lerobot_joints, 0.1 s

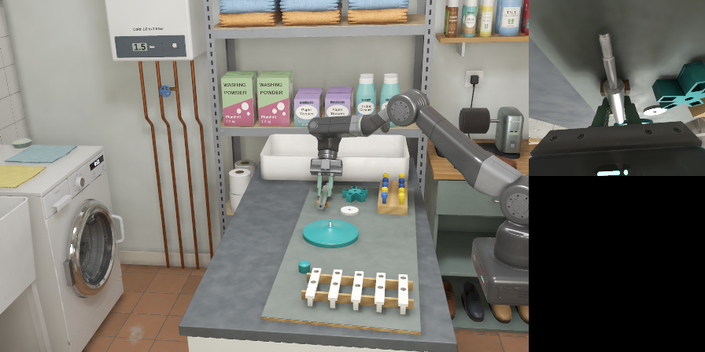R joints 34 68 33 32 97 59, 639 -310 30, 5 60 -80, -100 7 -1, 24. Torso joints 454. Base. Camera 544 1570 819, 15 -92 -36, -99 -14 -4
{"j1.pos": 33.6, "j2.pos": 67.8, "j3.pos": 33.4, "j4.pos": 32.1, "j5.pos": 97.3, "j6.pos": 59.4, "grip.pos": 22, "t1.pos": 454.4, "forward.pos": 0.0, "left.pos": 0.0, "turn_left.pos": 0.0}

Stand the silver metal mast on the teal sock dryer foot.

{"j1.pos": 33.6, "j2.pos": 67.4, "j3.pos": 33.2, "j4.pos": 32.1, "j5.pos": 97.9, "j6.pos": 59.8, "grip.pos": 0, "t1.pos": 454.5, "forward.pos": 0.1, "left.pos": 0.0, "turn_left.pos": 0.0}
